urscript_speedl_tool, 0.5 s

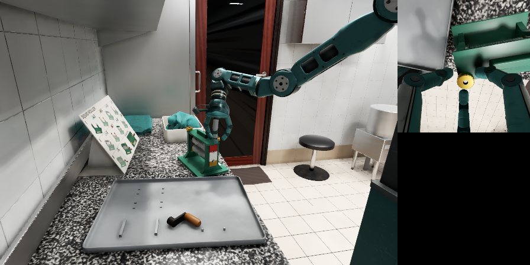R 76 352 938, 0 100 0, 21 0 98, 42, tips 0 -29 152, 26 15 153, -25 15 152. Base. Camera 1358, 0 33 94, 100 -1 0

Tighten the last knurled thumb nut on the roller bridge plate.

speedl(in_tool([0.000, 0.000, 0.001, 0.00, 0.00, 0.00]), a=5)
rq_move(220)
set_thumb([0.000, 0.019, -0.002])
set_index([-0.030, -0.017, -0.003])
set_middle([0.018, -0.011, 0.000])
set_base([0.000, 0.000, -0.002])
